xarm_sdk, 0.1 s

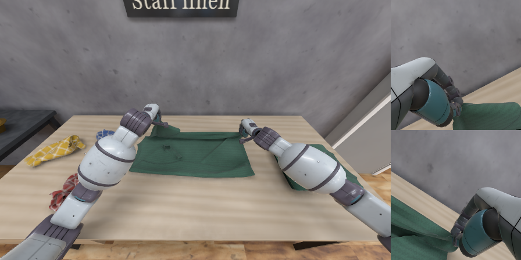R 781 -289 882, 41 0 -91, 91 0 41, 0, tips 19 56 150, 26 69 154, 5 67 153. L 759 210 995, 41 4 -91, -91 -9 -41, 0, tips 22 -56 150, 31 -68 153, 6 -66 153. Base. Head 0 43. Camera 197 0 1452, 73 0 -68, 0 -100 0
right.set_servo_cartesian([780.8, -289.2, 881.7, 156.0, 0.2, 90.0])
right.set_gripper_position(0)
right.move_thumb(19.0, 55.9, 149.6)
right.move_index(26.0, 69.2, 153.8)
right.move_middle(5.0, 67.1, 153.0)
left.set_servo_cartesian([758.9, 209.8, 995.2, -155.5, -0.1, -84.5])
left.set_gripper_position(0)
left.move_thumb(21.8, -56.0, 149.8)
left.move_index(30.8, -67.5, 153.2)
left.move_middle(6.1, -66.2, 152.7)
base.move(0.0, 0.0, 0.0)
head.move(0.0, 43.0)

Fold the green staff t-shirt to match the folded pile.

right.set_servo_cartesian([772.7, -289.3, 878.3, 153.0, 0.3, 90.0])
right.move_thumb(26.1, 84.0, 135.5)
right.move_index(29.2, 45.1, 142.7)
right.move_middle(6.6, 57.1, 148.6)
left.set_servo_cartesian([737.6, 209.3, 984.2, -153.0, 0.2, -82.5])
left.move_thumb(24.3, -67.5, 144.9)
left.move_index(29.7, -57.3, 148.6)
left.move_middle(6.4, -62.7, 151.2)
base.move(-0.2, 0.0, 0.0)
head.move(0.0, 42.9)
